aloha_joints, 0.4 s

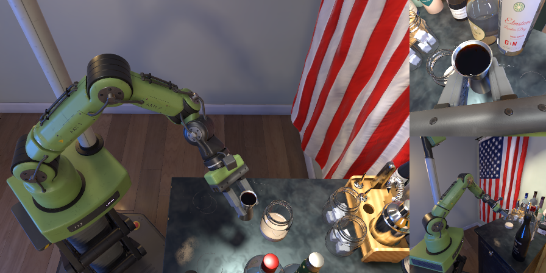R joints -55 40 4 99 48 4 -139, 463 316 178, 80 -4 -59, -5 -100 0, 32. Torso joints 270. Camera 663 -15 927, -45 43 -78, 69 72 -1
[-0.966, 0.703, 0.076, 1.729, 0.832, 0.076, -2.427, 0.34, 0.270]

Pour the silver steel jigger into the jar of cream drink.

[-1.007, 0.855, 0.031, 1.349, 0.798, 0.207, -2.610, 0.01, 0.270]
